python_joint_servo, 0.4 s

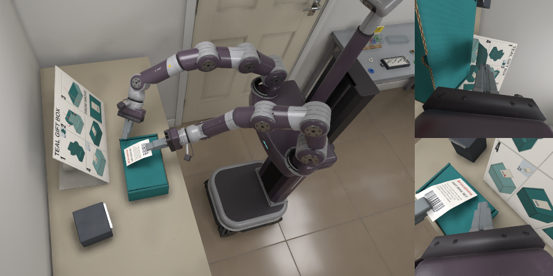R joints 5 60 12 52 -126 -46 -94, 691 -112 138, 39 55 -74, 81 -59 -1, 0. L joints -32 19 81 42 -134 45 63, 610 -26 160, 97 -1 -26, 26 -1 97, 0. Torso joints 703. Base. Camera 721 606 1270, -26 -47 -84, -95 28 14
right.servo_j([0.085, 1.039, 0.207, 0.905, -2.204, -0.808, -1.634])
right.gripper.move(0.000)
left.servo_j([-0.566, 0.338, 1.411, 0.741, -2.346, 0.788, 1.102])
left.gripper.move(0.000)
torso.move(0.703)
base.move(0.000, 0.000, 0.000)

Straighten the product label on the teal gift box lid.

right.servo_j([0.086, 1.038, 0.208, 0.906, -2.202, -0.808, -1.636])
left.servo_j([-0.565, 0.344, 1.424, 0.733, -2.365, 0.799, 1.123])
